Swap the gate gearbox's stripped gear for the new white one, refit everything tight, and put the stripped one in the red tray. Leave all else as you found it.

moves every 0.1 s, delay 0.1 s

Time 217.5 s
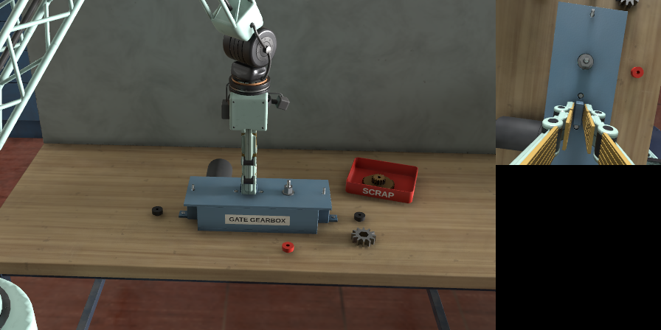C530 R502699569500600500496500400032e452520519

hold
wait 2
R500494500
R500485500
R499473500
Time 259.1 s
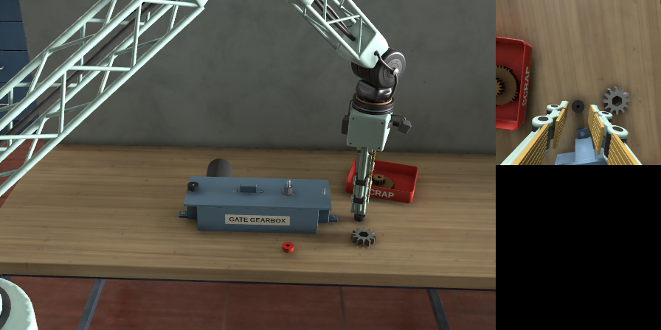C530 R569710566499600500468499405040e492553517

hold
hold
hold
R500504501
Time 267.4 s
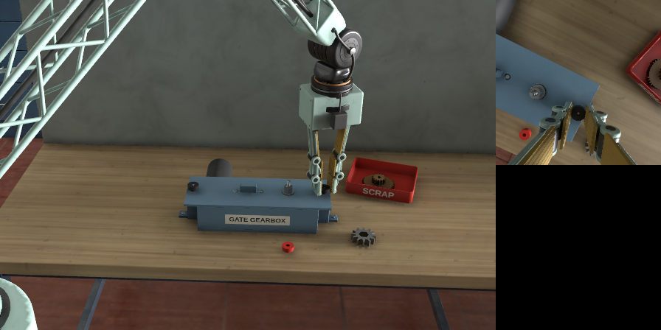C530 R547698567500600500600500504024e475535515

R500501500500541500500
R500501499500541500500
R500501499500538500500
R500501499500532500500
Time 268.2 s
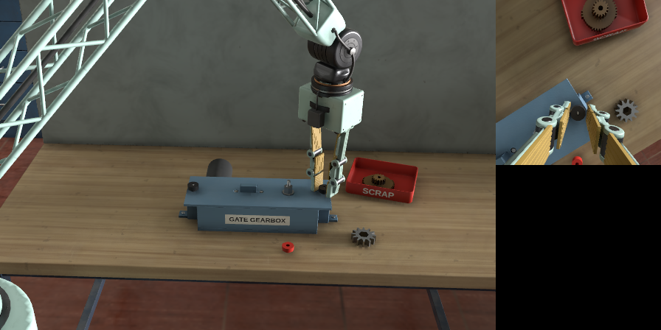C530 R547698567500600500573500432034e475535515

R500499500500500500500
hold
hold
hold
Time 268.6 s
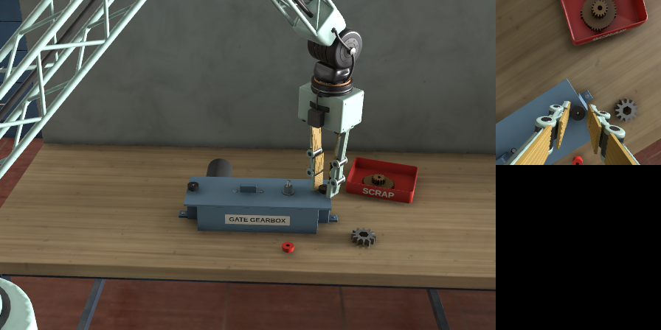C530 R547698567500600500573500432033e475535515

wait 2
R500501500500490500500
R500500500500479500500
R500500500500469500500
R500500500500463500500
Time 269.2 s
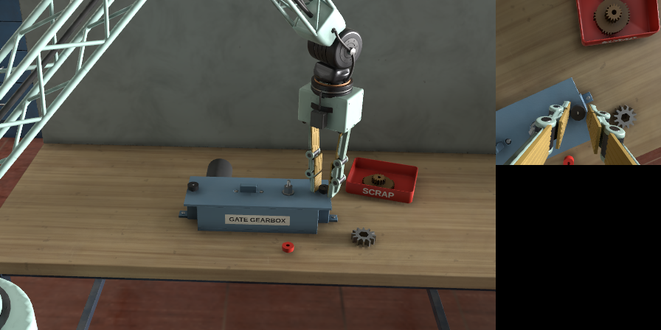C530 R547698567500600500592500460033e475535515

R500500500500460500500
R500500500500459500500
R500500500500459500500
R500500500500459500500
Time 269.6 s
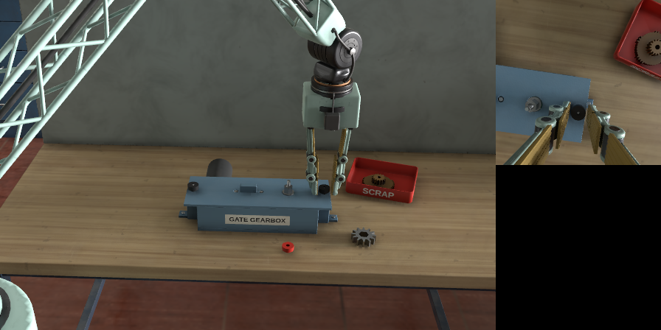C530 R547698567500600500599500512033e475535515

R500500500500459500500
R500500500500459500500
R500500500500459500500
R500500500499460500500
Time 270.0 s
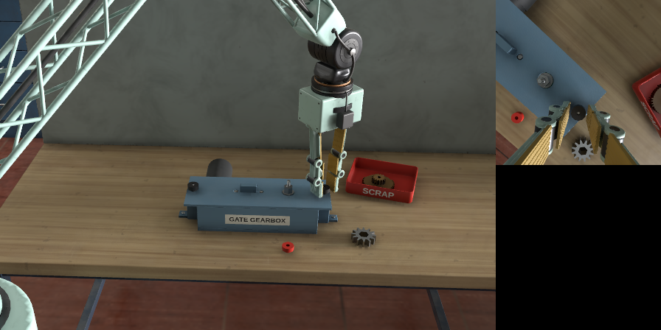C530 R547698567500600500575500566033e475535515

R500500500499460500500
R500500501500459500500
R500500500500459500500
R500500500500459500500
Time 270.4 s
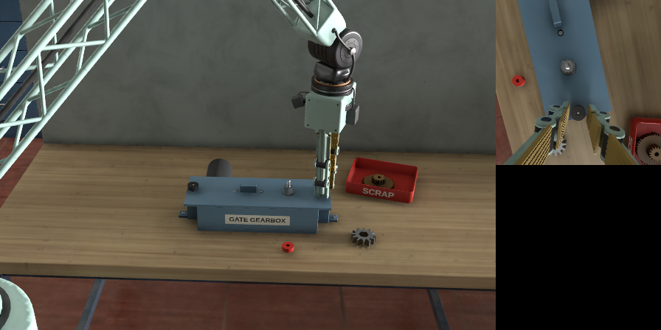C530 R547698567500600500518500598033e475535515

R500500500500459500500
R500500500500459500500
R500500500500459500500
R500500500500459500500
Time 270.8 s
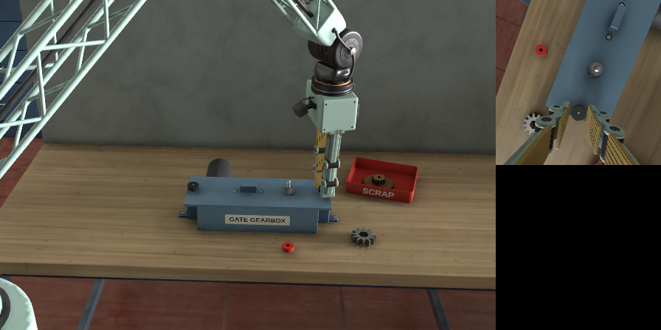C530 R547698567500600500458500591033e475535515

R500500500500459500500
R500500500500459500500
R500500500500459500500
R500500500500459500500
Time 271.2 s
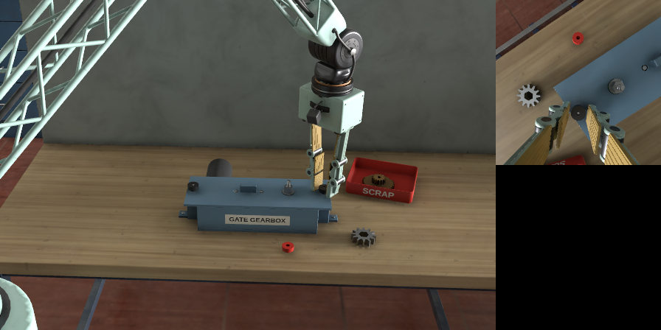C530 R547698567500600500418500557033e475535515

R500500500500459500500
R500501500500459500500
R500500500500460500500
R500499500500460500500
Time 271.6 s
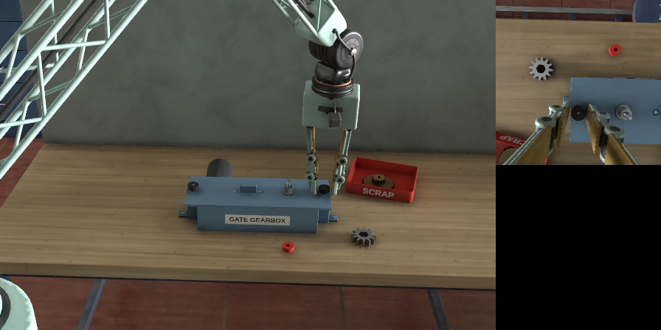C530 R547698567500600500400500501033e476535515

R500500500500459500500
R500500500500459500500
R500500500500459500500
R500500500500459499500
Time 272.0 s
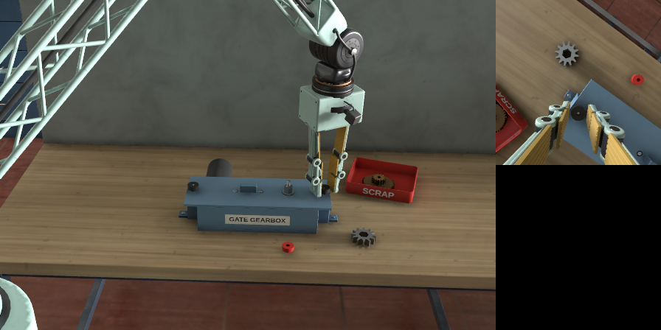C530 R547698567500600500422500438033e476535515

R500500500500459499500
R500500500500459500500
R500500500500459500500
R500500500500462500500
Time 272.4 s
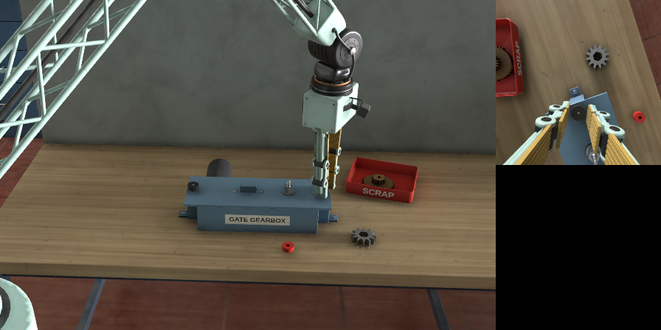C530 R547698567500600500463500407033e475535515

R500500500500469500500
R500500500500479500500
R500500499500490500500
hold
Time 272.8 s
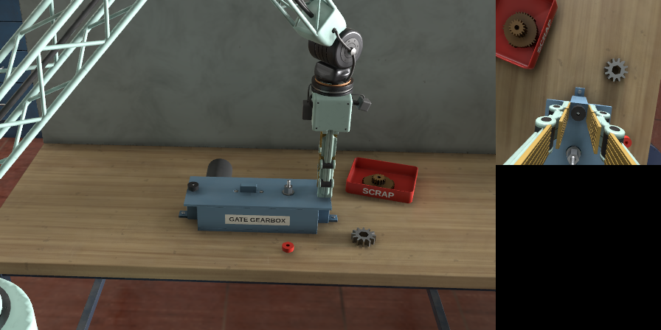C530 R547698567500600500496500400033e475535515

hold
R500500501500501500485
hold
R500500500
hold
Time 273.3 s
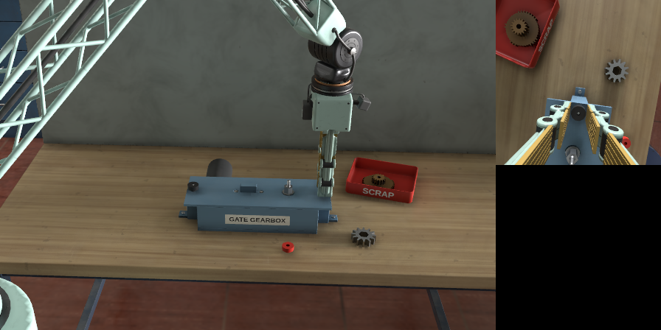C530 R547698567500600500495500400025e475535515

hold
hold
R500500500500504500490
R500500500500513500500
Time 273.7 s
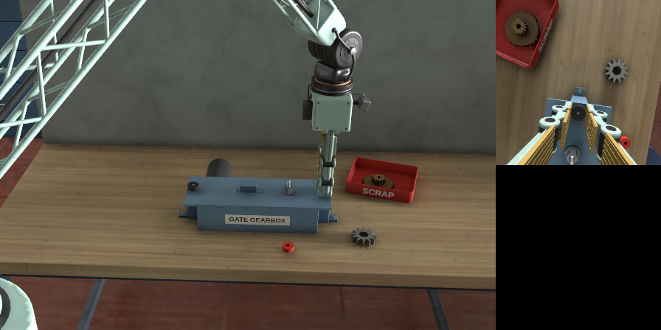C530 R547698567500600500493500400025e475535515

R500500500500524500500
R500500500500534500500
R500500500500539500500
R500500500500540500500
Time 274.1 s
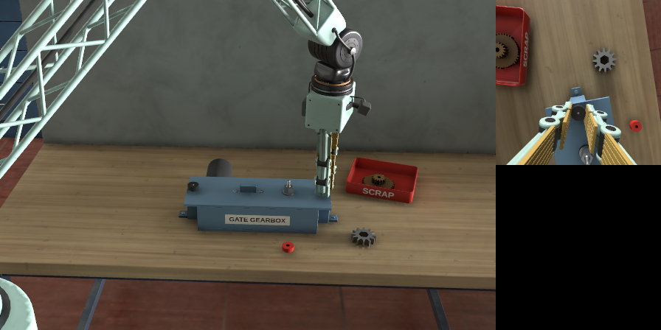C530 R547698567500600500444500417025e475535515

R500500500500541500500
R500500500500541500500
R500500500500541500500
R500500500500541500500
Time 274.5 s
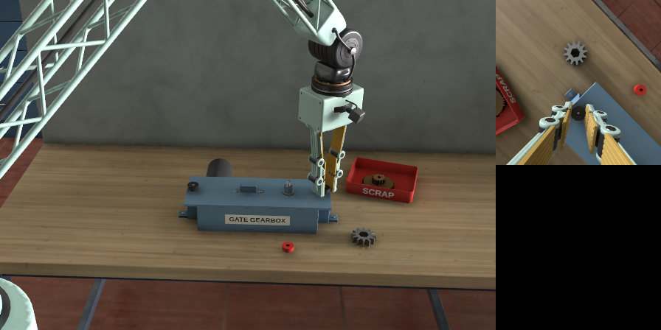C530 R547698567500600500410500456025e475535515

R500500500500541500500
R500500500500541500500
R500500500500541500500
R500500500500541500500
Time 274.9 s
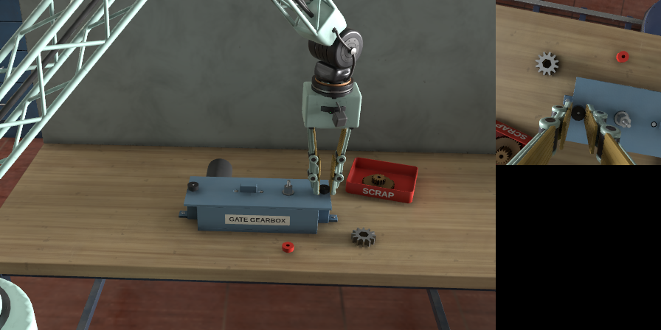C530 R547698567500600500401500515025e475535515

R500500500500541500500
R500500500500541500500
R500500500500541500500
R500500500500541500500
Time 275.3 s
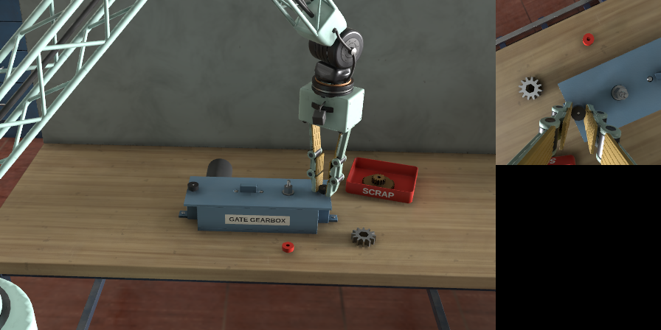C530 R547698567500600500433500574025e475535515

R500500500500541500500
R500500500500541500500
R500500500500541500500
R500500500500541500500
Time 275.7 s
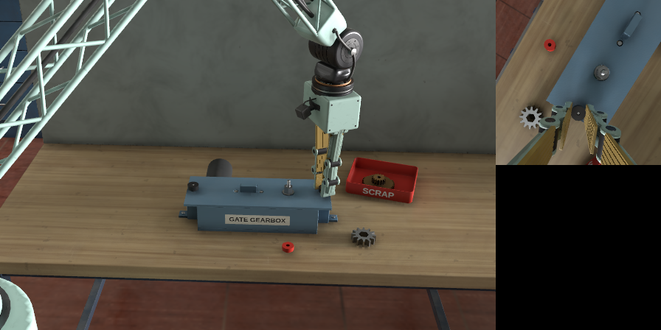C530 R547698567500600500486500599025e475535515

R500500500500541500500
R500500500500541500500
R500500500500541500500
R500500500500541500500
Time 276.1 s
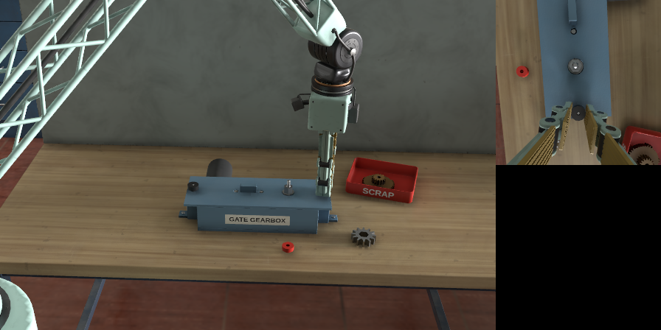C530 R547698567500600500538500592025e475535515

R500500500500541500500
R500500500500541500500
R500500500500541500500
R500500500500541500500
